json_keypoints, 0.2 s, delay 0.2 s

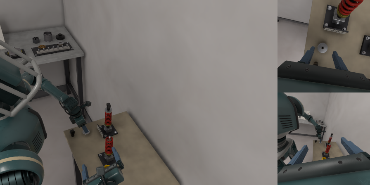R 325 -225 397, 9 98 -19, 90 0 43, 110. L 370 252 62, 31 2 -95, 9 -100 1, 60. Base. Camera 177 -742 1143, 36 69 -63, 92 -39 10
{"right": {"points": [313.8, -342.6, 419.8, 266.0, -225.6, 368.5, 383.2, -225.2, 424.5]}, "left": {"points": [333.3, 249.6, 176.2, 374.0, 212.0, 62.5, 366.6, 291.7, 61.7]}, "base": [0.0, 0.0, 0.000]}

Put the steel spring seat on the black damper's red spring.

{"right": {"points": [313.9, -342.7, 419.8, 266.0, -225.7, 368.4, 383.3, -225.3, 424.5]}, "left": {"points": [333.6, 251.5, 173.1, 374.3, 213.9, 59.3, 367.1, 293.7, 58.6]}, "base": [-0.1, 0.1, 0.000]}
